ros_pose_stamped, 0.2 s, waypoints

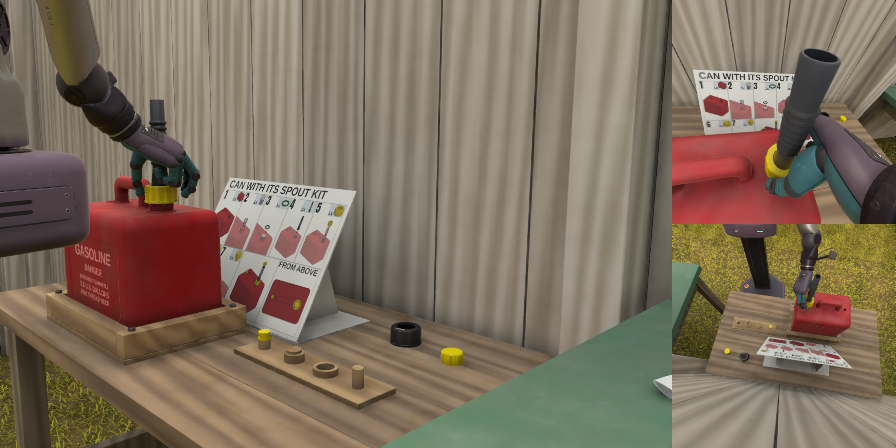R 550 326 275, 28 36 -89, 79 -62 0, 62, tips 15 8 125, 24 85 126, 7 85 126, -10 40 66, -22 39 59. Base. Camera -177 -590 390, 80 58 -16, 59 -81 0
pose: {position: {x: 0.5500, y: 0.3260, z: 0.2752}, orientation: {x: -0.875, y: -0.424, z: -0.210, w: 0.104}}
gripper: {position: 0.0621}
thumb: {thumb_x: 0.0148, thumb_y: 0.0080, thumb_z: 0.1246}
index: {index_x: 0.0237, index_y: 0.0852, index_z: 0.1258}
middle: {middle_x: 0.0066, middle_y: 0.0852, middle_z: 0.1258}
ring: {ring_x: -0.0103, ring_y: 0.0398, ring_z: 0.0662}
little: {little_x: -0.0218, little_y: 0.0395, little_z: 0.0593}
base: {forward: 0.0000, left: 0.0000, turn_left: 0.000}

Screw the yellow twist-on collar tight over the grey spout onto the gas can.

pose: {position: {x: 0.5469, y: 0.3248, z: 0.2737}, orientation: {x: -0.774, y: -0.589, z: -0.180, w: 0.145}}
gripper: {position: 0.0619}
thumb: {thumb_x: 0.0146, thumb_y: 0.0083, thumb_z: 0.1247}
index: {index_x: 0.0237, index_y: 0.0851, index_z: 0.1258}
middle: {middle_x: 0.0066, middle_y: 0.0851, middle_z: 0.1258}
little: {little_x: -0.0216, little_y: 0.0395, little_z: 0.0594}
base: {forward: -0.0001, left: -0.0002, turn_left: 0.000}
